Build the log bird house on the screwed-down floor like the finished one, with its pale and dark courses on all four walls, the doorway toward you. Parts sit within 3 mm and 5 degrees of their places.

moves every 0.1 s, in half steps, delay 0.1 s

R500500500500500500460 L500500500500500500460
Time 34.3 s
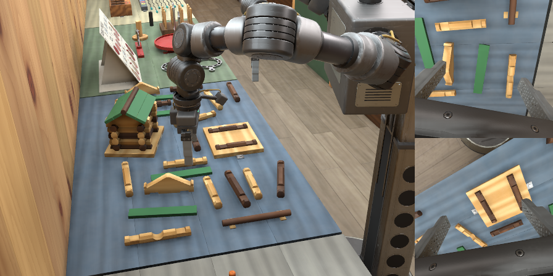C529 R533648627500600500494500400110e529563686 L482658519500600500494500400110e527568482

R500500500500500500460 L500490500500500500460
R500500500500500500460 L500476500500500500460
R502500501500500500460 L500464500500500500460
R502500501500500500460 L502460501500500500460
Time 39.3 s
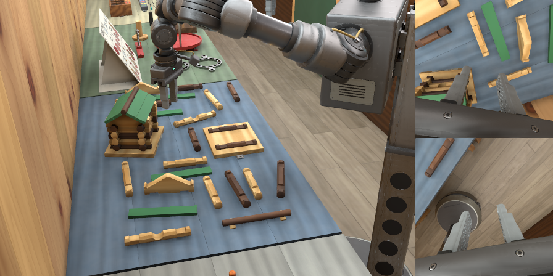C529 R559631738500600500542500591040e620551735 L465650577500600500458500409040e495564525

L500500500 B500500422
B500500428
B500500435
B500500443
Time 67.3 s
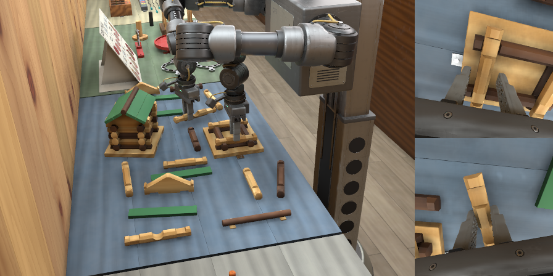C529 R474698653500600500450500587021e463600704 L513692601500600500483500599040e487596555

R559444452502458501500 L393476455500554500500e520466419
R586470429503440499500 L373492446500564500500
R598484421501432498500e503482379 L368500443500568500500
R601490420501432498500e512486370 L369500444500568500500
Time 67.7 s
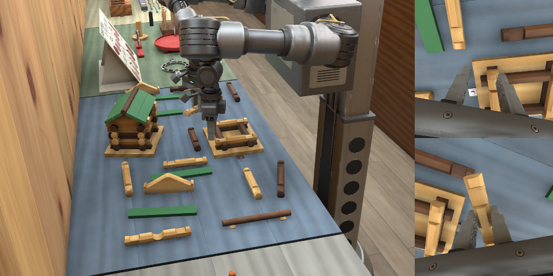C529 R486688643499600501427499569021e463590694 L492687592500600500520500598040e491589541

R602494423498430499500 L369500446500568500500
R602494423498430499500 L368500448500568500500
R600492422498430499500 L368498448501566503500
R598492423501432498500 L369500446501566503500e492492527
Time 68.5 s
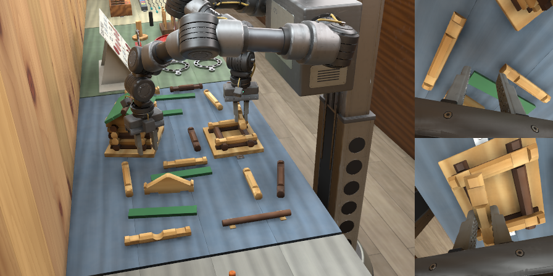C529 R522685615499600501401500488021e476589645 L442687572501600500588499547040e491588543

R517498486 L420504469499542502500e484554561
L449502482499528502500e489542550
L476502494e496522529
hold
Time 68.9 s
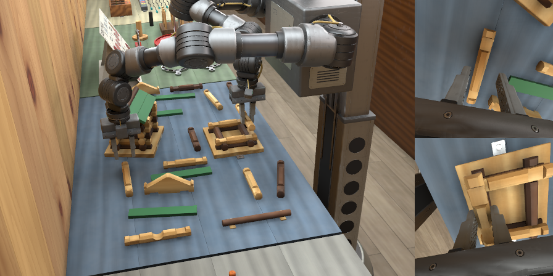C529 R525685612500600501402500480021e480588639 L428687566500600501597500523040e487597554

hold
hold
R498518499498500499500 L502524490
R496536498 L505550478e499542488
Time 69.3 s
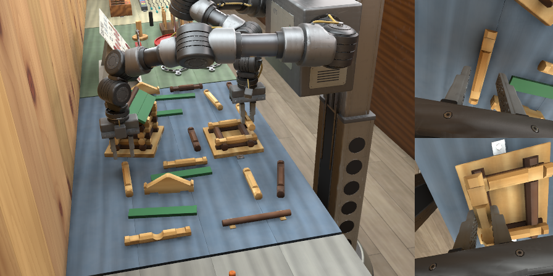C529 R525685612500600501402500480021e479588639 L427688566500600500597500523040e487598555

R496544498 L507574468e498560484
R498538499 L506576468e501558487
R500532500 L507566475
R500520500 L504540486
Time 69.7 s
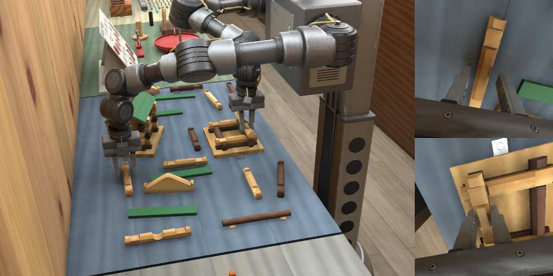C529 R525693612500600500402500480021e479595639 L429701561500600500597500523040e487607553

L502520496
hold
hold
hold
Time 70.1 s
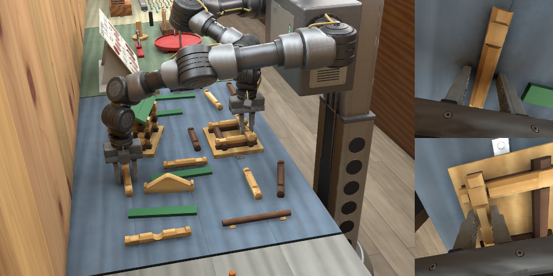C529 R525695612500600500402500480021e479597639 L429705559500600500597500523040e487611552

R500502500500500500519 L500500500500502500460
hold
hold
hold
hold
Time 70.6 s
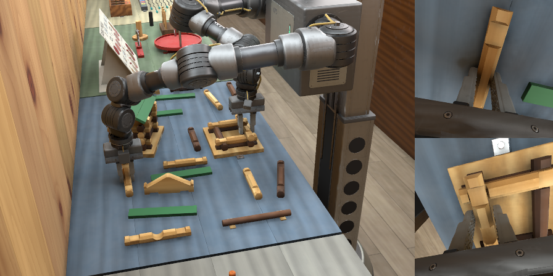C529 R525695612500600500402500480036e479597639 L429705559500600500598500522021e487611553

hold
R500496500 L500496500
R499478502 L500480500
R495460507500504500500 L500458500e498476490
R477448527500512500500 L501426503e499454482
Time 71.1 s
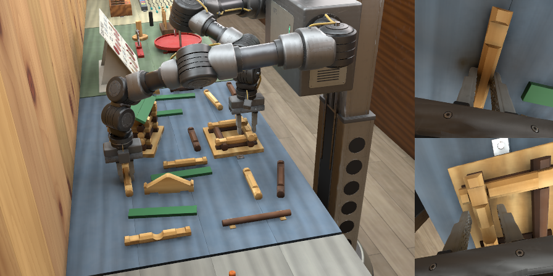C529 R525694612500600500402500480040e478596639 L429704559500600500598500522021e487610552

R455450552500522500500 L508404508
R429468580500532500500e452462603 L520384515
R417488599500540500500 L537382530
R409502611500544500500 L552384541
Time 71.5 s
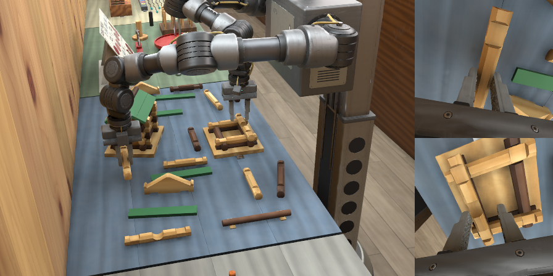C529 R517685620500600500400500493040e473588651 L430687561499600500598501522021e488599547

R412504614500546500500 L566394549e526406466
R416504616500546500500 L579414559e528408475
R418502617500546500500 L591442567e526426481
R421502618500546500500 L599484572e515464485
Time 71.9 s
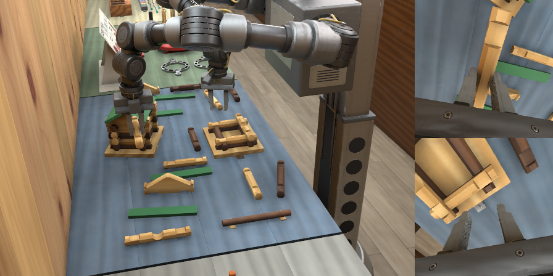C529 R502685639500600499402500519040e464587682 L439669568499600500598501522021e493580539

R425504620502546501500 L602520576501502498500
R425504624502548501500 L606542577
R429504626502548501500e543502659 L605546579
R434502628500548500500e557502652 L603544578
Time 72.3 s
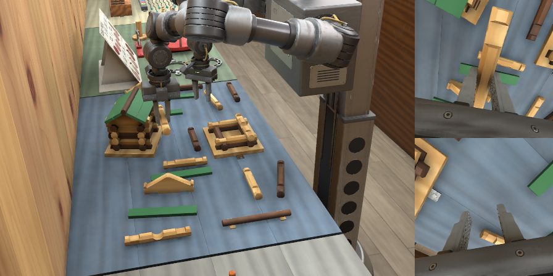C529 R485686665500600500414500552040e466588715 L461668583499600500598501521021e495577537

R439502628500548500500e566504643 L605544579501502498500
R442502630500548500500e573510631 L603544578
R443504632502550501500e577512617 L604546577
R450504633502550501500e576514599 L595542573
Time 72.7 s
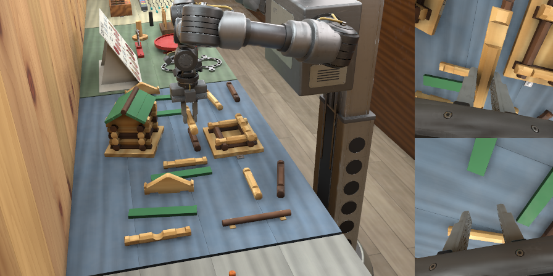C529 R473687690500600499436501576040e479589744 L481676598499600500598501520021e491582544

R454502633502550501500 L589538566
R462502630502548501500 L572530554
R468502621502544501500 L555522540
R477502597502534501500 L528512521
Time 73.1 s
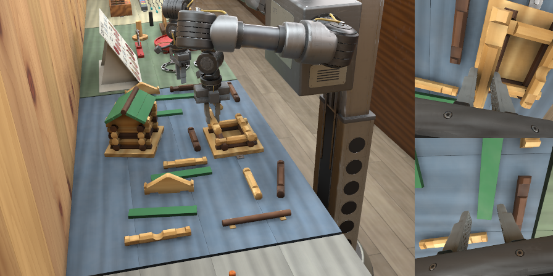C529 R464687716500600499464501593040e494593762 L498684611500600500598500520021e488589557

R483502569502526501500
R491500535502514501500 L501500498
L499498497500502500500
R497498501 L501498498
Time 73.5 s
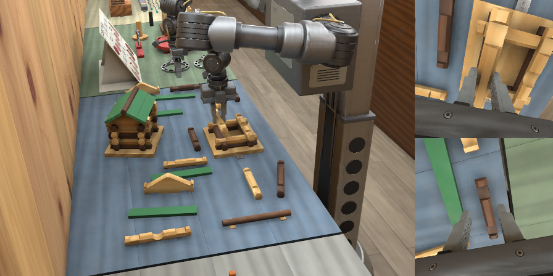C529 R461688731500600500482500598040e502595769 L501685614500600500598500520021e488590561

hold
hold
R501500498 L500518500
L501536498
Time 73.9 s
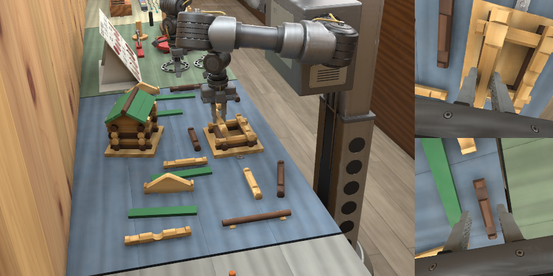C529 R461688731500600500483500598040e502595769 L502685614500600500598500519021e488590561

L501546498
L499540497
L500530500
L500522500
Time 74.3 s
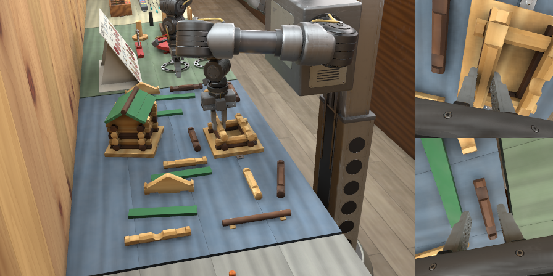C529 R461688731500600500483500598040e501595769 L501692614500600500598500519021e487596562

hold
hold
hold
L500502500501498498519
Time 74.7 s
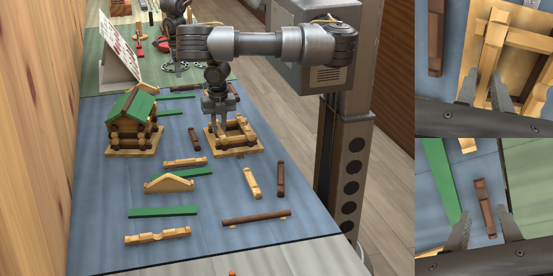C529 R461688731500600500483500598040e501595769 L501695614500600500598500519021e487599562

hold
L500502500500500500500
hold
L502488501
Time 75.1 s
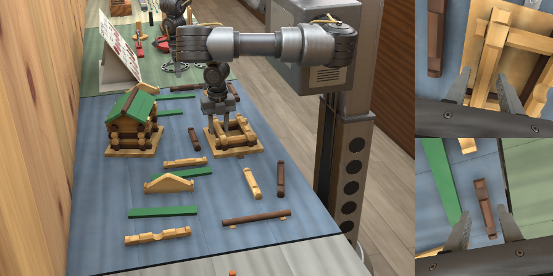C529 R461688731500600500483500598040e501595769 L501695614500600500598500520040e487599561

L500470500
L483454508
L454452521
L423464536e505464524
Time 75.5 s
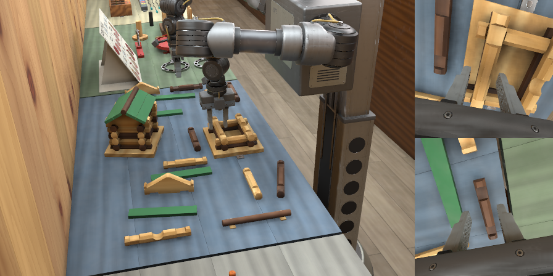C529 R461688731500600500483500598040e501595769 L501691614500600500598500519040e487595561

L403486547
L405504546
L422508538
L450506524
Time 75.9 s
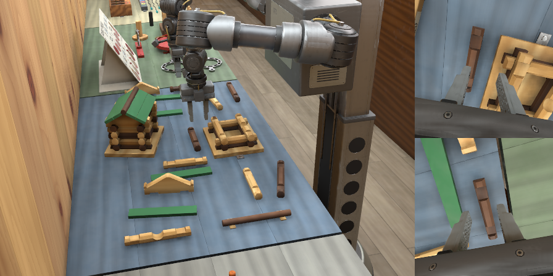C529 R461688731500600500483500598040e501595769 L482687623501600500598499519040e487591567

L478504510
hold
hold
R500500500 L500500500
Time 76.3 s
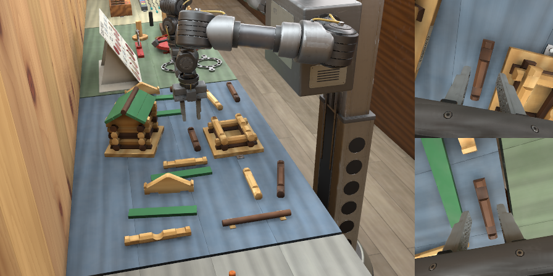C529 R461688731500600500483500598040e501595769 L478688625500600500598500519040e488592571

L501504498
L503524488
L506550476
L508568466
L507574464
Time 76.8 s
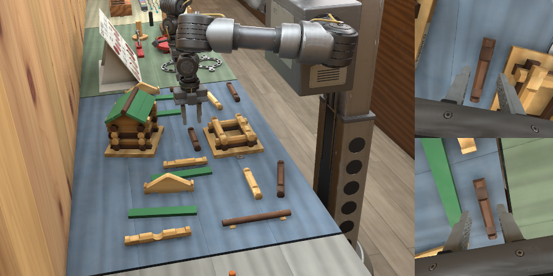C529 R461688731500600500483500598040e501595769 L478692624500600500598500519040e487595570

L506562472
L503544484
L501522494
hold
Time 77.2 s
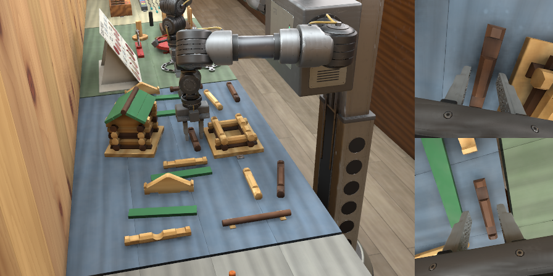C529 R461688731500600500483500598040e502595769 L479703618500600500598500519040e486604566

hold
hold
L500498500500500500460
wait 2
L502500501
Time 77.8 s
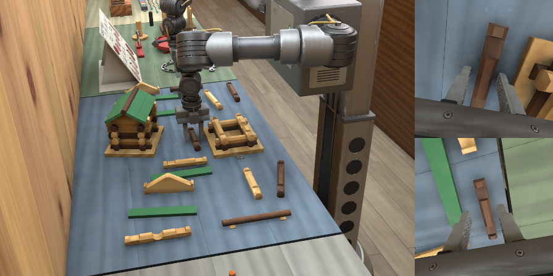C529 R461688731500600500483500598040e502595769 L479705618500600500598500519040e486605566

hold
hold
L501490498
L501474498500498500500
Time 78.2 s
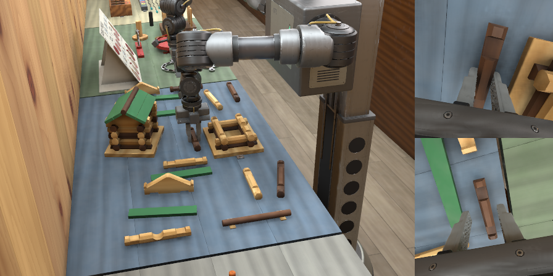C529 R461688731500600500483500598040e501595769 L479705618500600500598500519021e486605566

L509448495500488500500
L521424492500474500500
L538416484500454500500
L552424477500436500500e506446466
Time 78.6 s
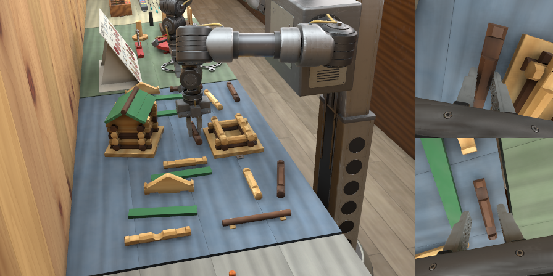C529 R461688731500600500483500598040e501595769 L481696617500600500596500527021e487599563

L560446472500424500500e509446475
L566468470498420499500e506460481
L566484470499420497500e504482480
L565492472501420498500
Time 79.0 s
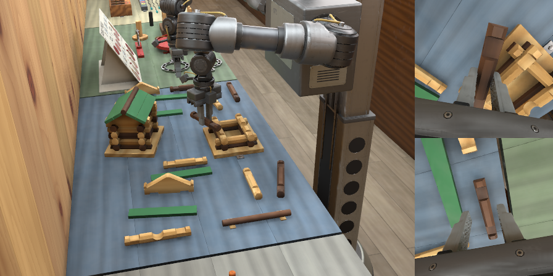C529 R461688731500600500483500598040e501595769 L492685612499600500574501567021e488589558

L563494471501420498500
L563494471500420500500
L562494473500424500500
L560494474500426500500e503488499
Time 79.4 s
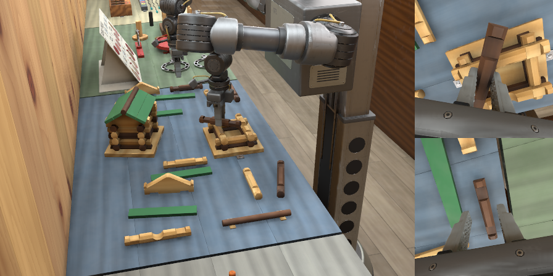C529 R461688731500600500483500598040e501595769 L504683607500600500530500595021e488589554

L552494477499436497500e505468509
L539496482499450497500e506464511
Re500494500 L525496489499468497500
L513500495500484500500
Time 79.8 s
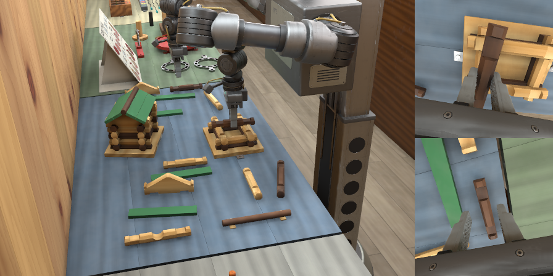C529 R461688731500600500483500598040e501595769 L514682602500600500488500599021e489585555

L503498499500494500500
hold
hold
R513524501 L500516500
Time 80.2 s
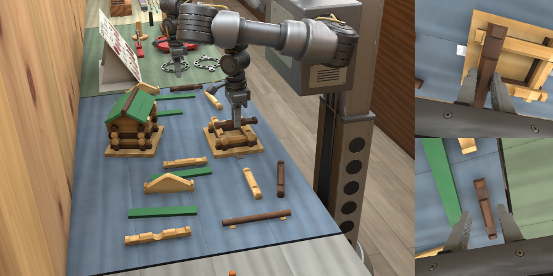C529 R461688731500600500483500598040e501595769 L515682602500600500480500598021e489584555

R525548502 L501534498
R537570505e516544518 L501544498
R536572507e518550519 L500538500
R528562506e512544512 L500530500
